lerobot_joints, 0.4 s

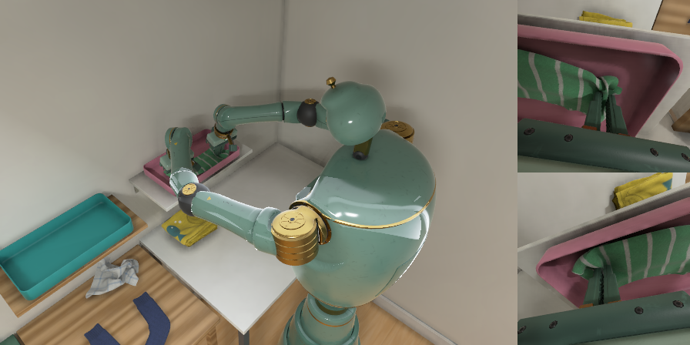R joints 83 7 -87 54 94 -90 -98, 624 -71 1125, 31 -3 -95, 11 99 0, 3. L joints 79 12 -77 50 91 -89 -123, 648 122 1124, 31 -4 -95, 11 99 -1, 9. Torso joints 507. Base. Camera -282 731 2106, 49 -56 -67, -75 -66 1
{"right_j1.pos": 83.2, "right_j2.pos": 7.2, "right_j3.pos": -87.1, "right_j4.pos": 53.6, "right_j5.pos": 94.2, "right_j6.pos": -90.5, "right_j7.pos": -98.2, "right_grip.pos": 3, "left_j1.pos": 79.2, "left_j2.pos": 12.1, "left_j3.pos": -76.6, "left_j4.pos": 50.1, "left_j5.pos": 90.7, "left_j6.pos": -88.6, "left_j7.pos": -122.6, "left_grip.pos": 8, "t1.pos": 507.1, "forward.pos": 0.0, "left.pos": 0.0, "turn_left.pos": 0.0}

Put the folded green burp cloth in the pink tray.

{"right_j1.pos": 83.0, "right_j2.pos": 7.1, "right_j3.pos": -87.1, "right_j4.pos": 53.1, "right_j5.pos": 94.1, "right_j6.pos": -90.2, "right_j7.pos": -98.6, "right_grip.pos": 0, "left_j1.pos": 78.9, "left_j2.pos": 11.6, "left_j3.pos": -76.6, "left_j4.pos": 49.2, "left_j5.pos": 90.4, "left_j6.pos": -88.1, "left_j7.pos": -123.1, "left_grip.pos": 4, "t1.pos": 507.0, "forward.pos": 0.2, "left.pos": 0.0, "turn_left.pos": 0.0}
